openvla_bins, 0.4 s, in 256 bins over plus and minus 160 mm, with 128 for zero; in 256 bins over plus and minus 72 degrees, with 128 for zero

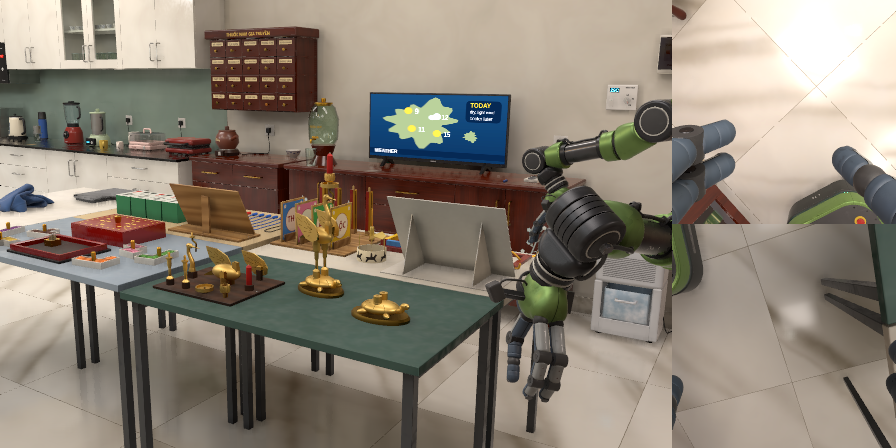R 619 50 1872, 0 98 21, -72 -15 68, 126, tips 0 -75 146, 12 74 147, -12 74 147. L 262 216 927, -20 98 2, -15 -5 99, 61, tips 0 40 145, 12 -39 146, -12 -39 146. Base. Camera 1377, 1 -98 -21

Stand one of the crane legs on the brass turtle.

128 128 128 128 128 128 255 128 128 128 128 128 128 128 128 128 128 128 128 128 128 128 125 128 128 128 128 128 128 128 128 128 139 182 120
